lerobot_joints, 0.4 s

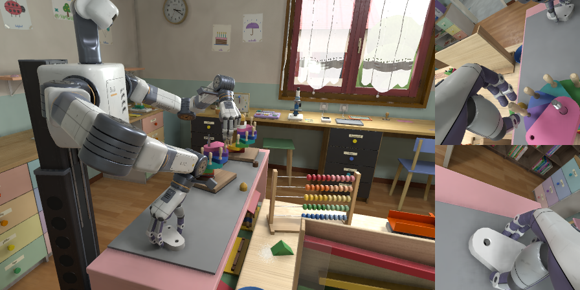R joints 83 49 -115 115 86 -100 -159, 357 -292 824, -1 0 -100, -68 -74 0, 55, tips 15 10 125, 24 79 126, 6 82 126, -10 40 66, -22 39 60. L joints 57 37 -43 106 83 -83 -20, 515 96 1014, 1 -2 -100, -25 97 -3, 19, tips 15 -29 124, 25 -63 125, 6 -63 124, -10 -42 58, -22 -40 52. Torso joints 696. Base. Camera 513 -939 1322, -3 95 -32, 100 3 1
{"right_j1.pos": 83.3, "right_j2.pos": 48.9, "right_j3.pos": -115.1, "right_j4.pos": 114.6, "right_j5.pos": 86.2, "right_j6.pos": -99.5, "right_j7.pos": -158.9, "right_grip.pos": 57, "right_thumb_x.pos": 15.3, "right_thumb_y.pos": 10.3, "right_thumb_z.pos": 124.6, "right_index_x.pos": 23.7, "right_index_y.pos": 78.9, "right_index_z.pos": 125.5, "right_middle_x.pos": 6.1, "right_middle_y.pos": 81.5, "right_middle_z.pos": 125.6, "right_ring_x.pos": -9.7, "right_ring_y.pos": 39.9, "right_ring_z.pos": 66.0, "right_little_x.pos": -21.5, "right_little_y.pos": 38.9, "right_little_z.pos": 59.7, "left_j1.pos": 57.1, "left_j2.pos": 36.7, "left_j3.pos": -43.3, "left_j4.pos": 105.5, "left_j5.pos": 82.7, "left_j6.pos": -83.4, "left_j7.pos": -20.3, "left_grip.pos": 19, "left_thumb_x.pos": 14.9, "left_thumb_y.pos": -29.5, "left_thumb_z.pos": 123.9, "left_index_x.pos": 24.5, "left_index_y.pos": -63.2, "left_index_z.pos": 125.2, "left_middle_x.pos": 6.3, "left_middle_y.pos": -62.7, "left_middle_z.pos": 124.3, "left_ring_x.pos": -9.9, "left_ring_y.pos": -42.2, "left_ring_z.pos": 58.3, "left_little_x.pos": -21.7, "left_little_y.pos": -40.2, "left_little_z.pos": 52.2, "t1.pos": 695.7, "forward.pos": 0.0, "left.pos": 0.0, "turn_left.pos": 0.0}

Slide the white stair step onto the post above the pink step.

{"right_j1.pos": 83.2, "right_j2.pos": 49.0, "right_j3.pos": -115.1, "right_j4.pos": 114.6, "right_j5.pos": 86.4, "right_j6.pos": -99.5, "right_j7.pos": -158.5, "right_grip.pos": 39, "right_thumb_x.pos": 16.1, "right_thumb_y.pos": 27.8, "right_thumb_z.pos": 122.5, "right_index_x.pos": 22.8, "right_index_y.pos": 72.4, "right_index_z.pos": 124.6, "right_middle_x.pos": 6.1, "right_middle_y.pos": 73.0, "right_middle_z.pos": 123.6, "right_ring_x.pos": -9.7, "right_ring_y.pos": 39.9, "right_ring_z.pos": 63.0, "right_little_x.pos": -20.5, "right_little_y.pos": 38.9, "right_little_z.pos": 56.7, "left_j1.pos": 61.4, "left_j2.pos": 32.9, "left_j3.pos": -44.7, "left_j4.pos": 103.6, "left_j5.pos": 82.1, "left_j6.pos": -86.0, "left_j7.pos": -17.2, "left_grip.pos": 22, "left_thumb_x.pos": 14.9, "left_thumb_y.pos": -29.0, "left_thumb_z.pos": 124.8, "left_index_x.pos": 23.7, "left_index_y.pos": -65.2, "left_index_z.pos": 125.4, "left_middle_x.pos": 6.3, "left_middle_y.pos": -64.6, "left_middle_z.pos": 125.3, "left_ring_x.pos": -9.9, "left_ring_y.pos": -39.7, "left_ring_z.pos": 64.6, "left_little_x.pos": -20.8, "left_little_y.pos": -39.0, "left_little_z.pos": 57.2, "t1.pos": 695.7, "forward.pos": 0.0, "left.pos": 0.0, "turn_left.pos": 0.0}
